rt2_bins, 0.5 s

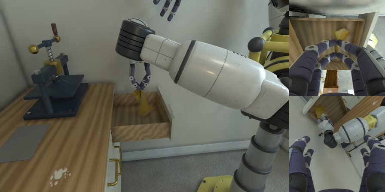R 654 87 1360, 39 42 -82, -20 91 37, 202, tips 29 -117 235, 29 116 235, -29 116 235, -29 -116 235. L 761 145 888, -7 8 -99, -71 -71 0, 0, tips 30 10 236, 29 -14 236, -29 -13 236, -29 10 236. Camera 82 948 1350, 56 -69 -46, -78 -62 -1

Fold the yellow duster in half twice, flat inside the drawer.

0 128 128 128 128 128 128 0 128 128 128 128 128 128 128 128 128 128 128 128 122 138 154 128 128 128 255 128 128 128 128 128 128 128 128 128 128 128 128
